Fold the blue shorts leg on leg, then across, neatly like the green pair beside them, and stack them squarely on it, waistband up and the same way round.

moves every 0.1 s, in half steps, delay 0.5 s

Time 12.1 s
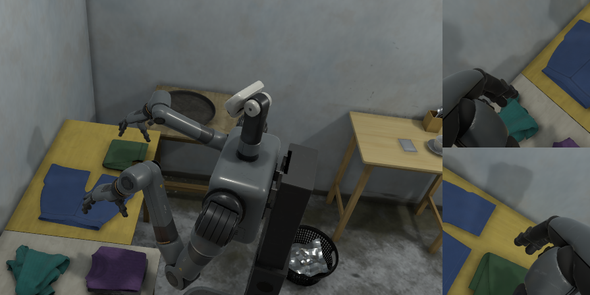C541 R442787595499600500404499527096t517487622i529606624m506607625r482607621e545783586 L438772481500600501596500473096t517513622i529394623m506393625r482393621e503795442

hold
B500500494
B500500479
R502500501 B500500460
R504500505 B500500449
L502498505 B500500452
B500500467
L499500497 B500500487
R495498493 L498502492
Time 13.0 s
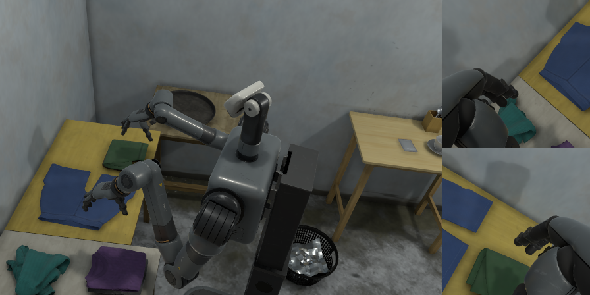C541 R446787598499600500405499530096t517487622i529606623m506607625r482607621e547783586 L438772485500600501595500470096t517513622i529394623m506393625r482393621e502795443

B500500502
R498500499 B500500499
B500500495
B500500492
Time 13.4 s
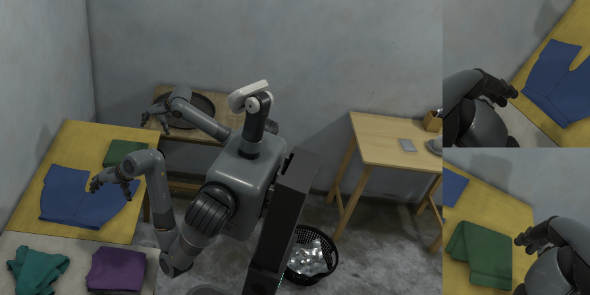C541 R462788612499600500409499542096t517487622i529606623m506607625r482607621e561783586 L440772501500600500591500458096t517513622i529394623m506393625r482393621e497795451

B500500490
B500500489
L500500500 B500500488
B500500487
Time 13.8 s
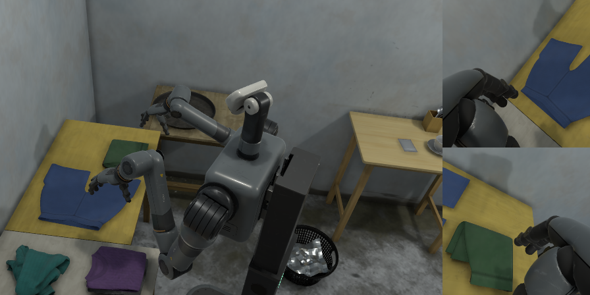C541 R461787611499600500409499542096t517487622i529606623m506607625r482607621e561783586 L439772500500600501591500458096t517513622i529394623m506393625r482393621e497795451

B500500487
B500500486
B500500485
B500500484
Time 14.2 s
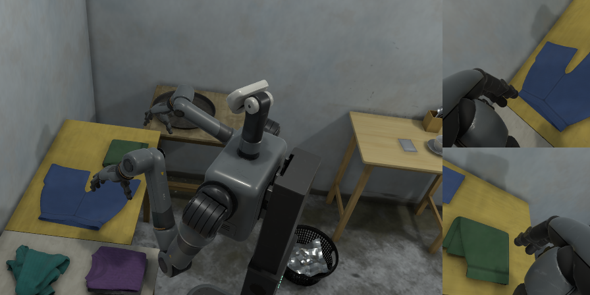C541 R465787614499600500410499544096t517487622i529606623m506607625r482607621e564783586 L440772503500600501590500456096t517513622i529394623m506393625r482393621e496795453

B500500484
B500500483
B500500483
B500500483
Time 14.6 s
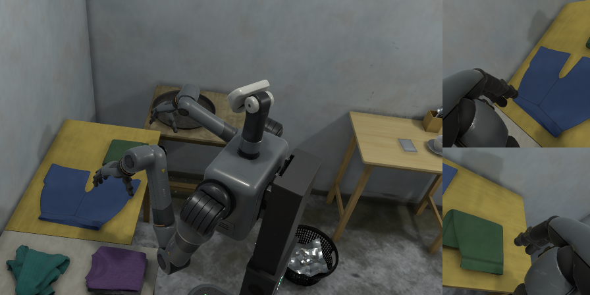C541 R471787618499600500412499548096t517487622i529606623m506607625r482607621e568783586 L441772508500600501588500452096t517513622i529394623m506393625r482393621e495795455

B500500483
B500500482
B500500482
B500500483
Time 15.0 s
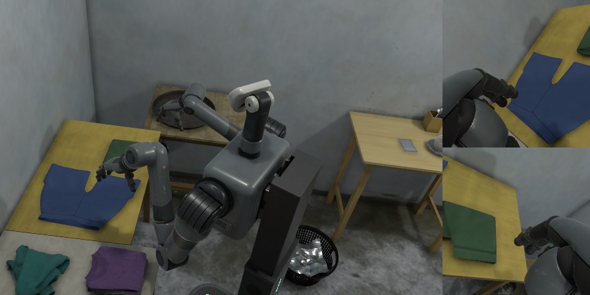C541 R478787622499600500415499553096t517487622i529606623m506607625r482607621e573783585 L442772514500600501585500447096t517513622i529394623m506393625r482393621e493795458

B500500484
B500500484
B500500485
B500500486
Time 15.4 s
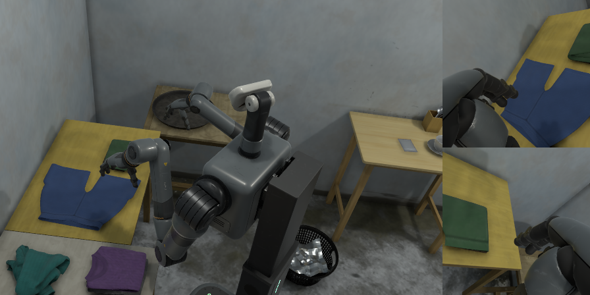C541 R485787625499600500418499557096t517487622i529606623m506607625r482607621e578783584 L444772520500600501582500443096t517513622i529394623m506393625r482393621e492795461

B500500487
B500500487
B500500488
B500500489
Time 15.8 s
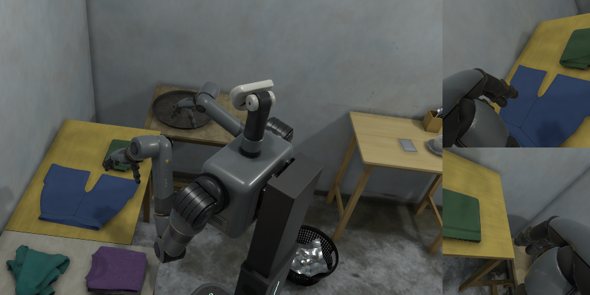C541 R492787629499600500421499561096t517487622i529606623m506607625r482607621e583783582 L446772525500600501579500439096t517513622i529394623m506393625r482393621e491795465

B500500491
B500500493
B500500494
B500500495
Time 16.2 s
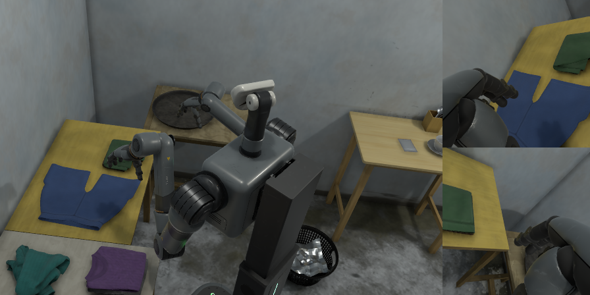C541 R498787631499600500423499564096t517487622i529606623m506607625r482607621e588783581 L448772530500600501577500436096t517513622i529394623m506393625r482393621e490795467

hold
B500500499
hold
hold
